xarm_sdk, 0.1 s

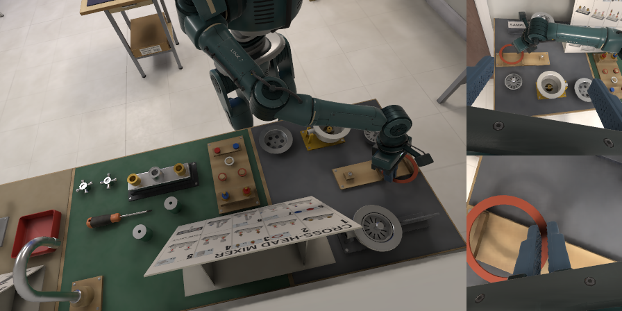R 635 13 45, 40 6 -92, 18 -98 1, 9. L 343 147 434, 64 -51 -58, -62 -78 1, 110. Base. Camera 663 -465 763, -44 18 -88, 55 83 -11
right.set_servo_cartesian([635.0, 12.9, 44.8, 179.1, -23.7, 10.8])
right.set_gripper_position(71)
left.set_servo_cartesian([342.7, 147.3, 433.6, 179.4, -54.7, -37.9])
left.set_gripper_position(850)
base.move(0.0, 0.0, 0.0)

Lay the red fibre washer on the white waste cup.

right.set_servo_cartesian([633.8, 12.3, 80.3, 179.1, -23.7, 11.0])
right.set_gripper_position(66)
left.set_servo_cartesian([342.4, 147.2, 433.7, 179.4, -54.7, -37.9])
base.move(-0.2, 0.1, 0.0)
